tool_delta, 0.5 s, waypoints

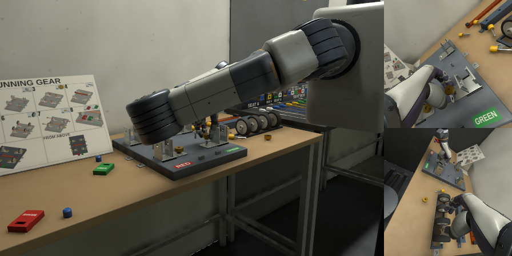R 354 173 1203, 0 100 0, -95 0 -33, 36, tips 15 21 124, 24 73 125, 6 72 125, -10 40 66, -22 39 60. L 43 270 946, 0 100 0, 62 0 -79, 20, tips 15 -28 124, 24 -61 125, 6 -63 125, -10 -42 56, -22 -42 51. Base. Camera 1164, -1 25 97, 100 2 0

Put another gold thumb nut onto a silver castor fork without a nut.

R500500500500500501501t500500500i501500500r500500500l501500499 L501501512500500500486t502482495i498510497m500508497r501501501l500500500 B500500500
